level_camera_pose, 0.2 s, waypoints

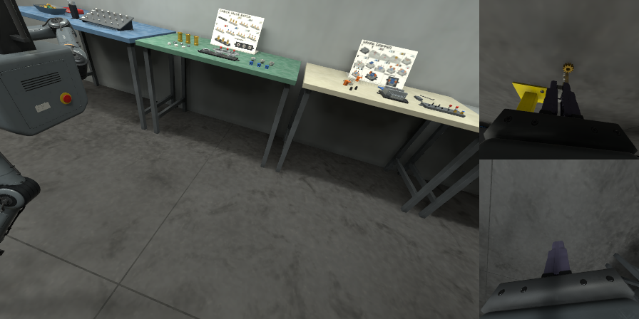R -1192 638 1187, 0 100 0, -28 0 96, 0. L -975 1144 303, -20 90 -38, 93 6 -35, 12. Base. Camera 1232, 10 63 77, 99 -16 0
R202659547500600500472500596000 L256786326480590462593506465012 B500500500

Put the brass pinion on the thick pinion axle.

L258786331480590462593506465000
